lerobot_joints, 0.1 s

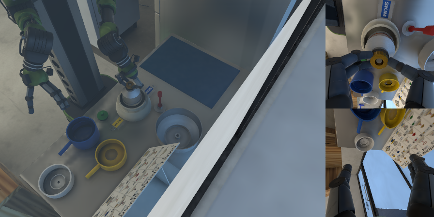R joints 22 -15 127 -37 -100 -46, 397 -436 1097, 54 -36 -76, 80 51 32, 126, tips 0 -75 146, 12 74 147, -12 74 147. L joints -44 16 73 -31 -64 -125, 491 -108 950, -2 1 -100, 100 5 -2, 27, tips 0 23 129, 12 -22 130, -12 -22 130. Torso joints 830. Base. Camera 1004 -580 1844, -31 44 -85, 81 58 1
{"right_j1.pos": 21.5, "right_j2.pos": -15.3, "right_j3.pos": 126.9, "right_j4.pos": -37.2, "right_j5.pos": -99.9, "right_j6.pos": -46.0, "right_grip.pos": 100, "right_thumb_x.pos": 0.0, "right_thumb_y.pos": -74.9, "right_thumb_z.pos": 145.6, "right_index_x.pos": 11.5, "right_index_y.pos": 73.7, "right_index_z.pos": 146.7, "right_middle_x.pos": -11.5, "right_middle_y.pos": 73.7, "right_middle_z.pos": 146.7, "left_j1.pos": -44.3, "left_j2.pos": 15.6, "left_j3.pos": 72.9, "left_j4.pos": -31.3, "left_j5.pos": -63.8, "left_j6.pos": -125.3, "left_grip.pos": 22, "left_thumb_x.pos": 0.0, "left_thumb_y.pos": 22.6, "left_thumb_z.pos": 129.0, "left_index_x.pos": 11.5, "left_index_y.pos": -21.8, "left_index_z.pos": 130.3, "left_middle_x.pos": -11.5, "left_middle_y.pos": -21.7, "left_middle_z.pos": 130.3, "t1.pos": 830.5, "forward.pos": 0.0, "left.pos": 0.0, "turn_left.pos": 0.0}

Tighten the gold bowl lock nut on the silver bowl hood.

{"right_j1.pos": 21.5, "right_j2.pos": -15.3, "right_j3.pos": 126.9, "right_j4.pos": -37.2, "right_j5.pos": -99.9, "right_j6.pos": -46.0, "right_grip.pos": 100, "right_thumb_x.pos": 0.0, "right_thumb_y.pos": -74.8, "right_thumb_z.pos": 145.6, "right_index_x.pos": 11.5, "right_index_y.pos": 73.6, "right_index_z.pos": 146.8, "right_middle_x.pos": -11.5, "right_middle_y.pos": 73.6, "right_middle_z.pos": 146.8, "left_j1.pos": -41.3, "left_j2.pos": 12.2, "left_j3.pos": 77.5, "left_j4.pos": -16.0, "left_j5.pos": -52.5, "left_j6.pos": -154.2, "left_grip.pos": 21, "left_thumb_x.pos": 0.0, "left_thumb_y.pos": 23.6, "left_thumb_z.pos": 129.0, "left_index_x.pos": 11.5, "left_index_y.pos": -22.8, "left_index_z.pos": 130.3, "left_middle_x.pos": -11.5, "left_middle_y.pos": -22.7, "left_middle_z.pos": 130.3, "t1.pos": 830.5, "forward.pos": -0.1, "left.pos": -0.1, "turn_left.pos": 0.0}
